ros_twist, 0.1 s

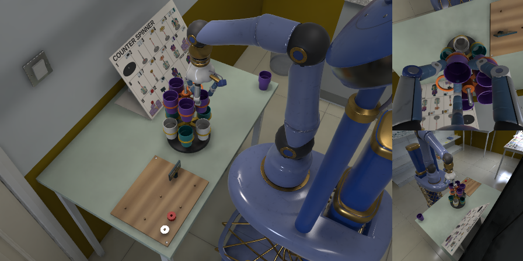R 400 -42 246, 0 0 -100, 68 73 0, 45, tips 0 -31 146, 27 15 146, -26 15 146. Base. Camera -34 688 1156, 32 -52 -79, -86 -50 -2

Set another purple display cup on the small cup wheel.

twist: {linear: {x: 0.000, y: 0.000, z: 0.000}, angular: {x: 0.00, y: 0.00, z: 0.00}}
gripper: {position: 0.031}
thumb: {thumb_x: 0.000, thumb_y: -0.012, thumb_z: 0.002}
index: {index_x: 0.012, index_y: 0.007, index_z: 0.004}
middle: {middle_x: -0.017, middle_y: 0.004, middle_z: 0.008}
cmd_vel: {linear: {x: 0.000, y: 0.000}, angular: {z: 0.00}}
